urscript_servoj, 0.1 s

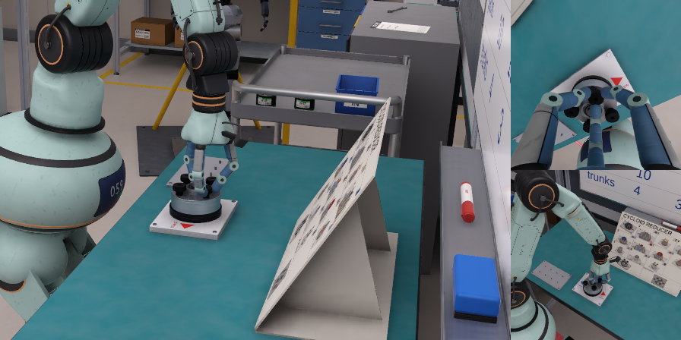R joints 29 15 129 8 29 119, 300 -177 80, 0 0 -100, -90 -43 0, 18, tips 0 -17 146, 15 9 146, -15 8 146. Torso joints 262. Base. Camera 662 -1606 656, -17 92 -34, 98 20 5
servoj([0.5040, 0.2596, 2.2584, 0.1437, 0.4976, 2.0714])
rq_move(222)
set_thumb([0.000, -0.017, 0.146])
set_index([0.015, 0.009, 0.146])
set_middle([-0.015, 0.008, 0.146])
set_torso([0.262])
set_base([0.000, 0.000, 0.0000])

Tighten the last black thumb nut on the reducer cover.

servoj([0.5051, 0.2585, 2.2577, 0.1463, 0.5015, 2.5843])
rq_move(248)
set_thumb([0.000, -0.010, 0.143])
set_index([0.006, 0.004, 0.142])
set_middle([-0.007, 0.003, 0.142])
set_base([0.000, 0.000, 0.0001])
